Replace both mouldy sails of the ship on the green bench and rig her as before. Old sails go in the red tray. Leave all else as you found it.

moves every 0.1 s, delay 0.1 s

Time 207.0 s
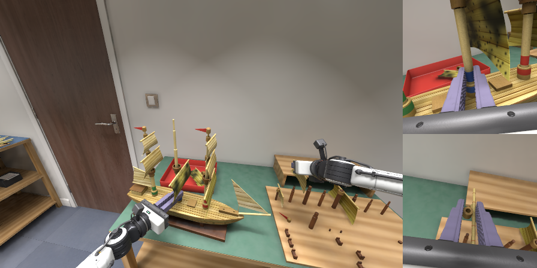C524 R605598391519551584598496480023e622539270 L475618378557509582582500443015e405600255

R503538500
R500527500
R499514500
hold
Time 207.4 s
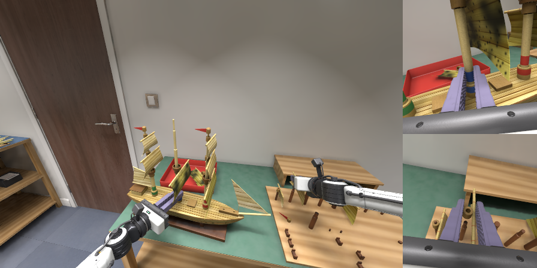C524 R607616392519551584598496480023e620546274 L475618378557509582582500443015e405600255

hold
hold
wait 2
R501501499
R501503499499501500500
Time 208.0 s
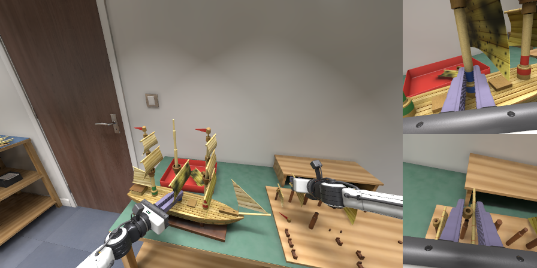C524 R607616392519551584598496480023e620546274 L475618378557509582582500443015e405600255

R501505499
R501505499499502499500
R501506499
R500505499499502500500
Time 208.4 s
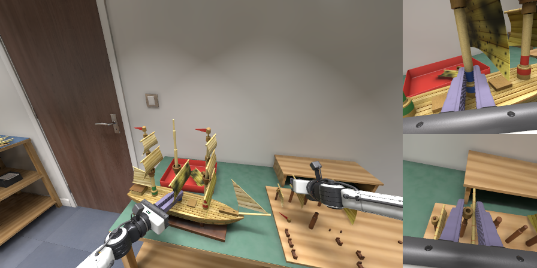C524 R608618391521552583598495478023e619546275 L475618378557509582582500443015e405600255

R500504499
R500504500
R501504500
R500504500
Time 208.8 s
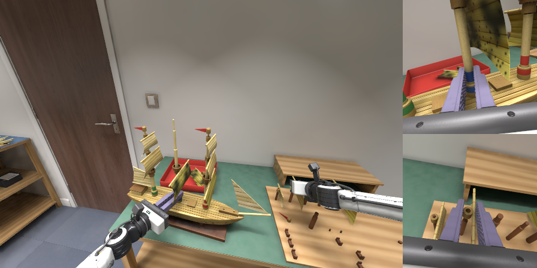C524 R608620391522553582597495477023e619547276 L475618378557509582582500443015e405600255

R499504500
R500505500
R500507499
R500506499
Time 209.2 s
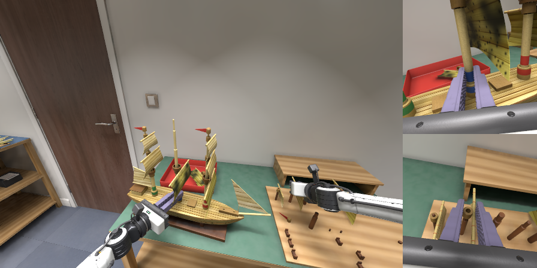C524 R608622391522553582597495477023e618548276 L475618378557509582582500443015e405600255

R500506499
R500507499
R500506499
hold
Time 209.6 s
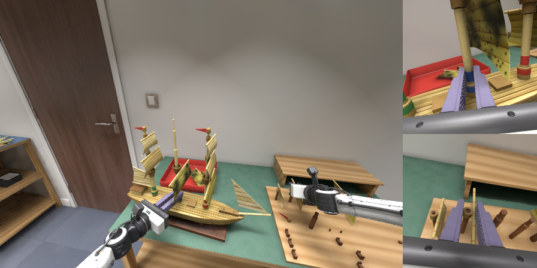C524 R608624391522553582597495477023e618549277 L475618378557509582582500443015e405600255

hold
R500501499500500499524
hold
hold
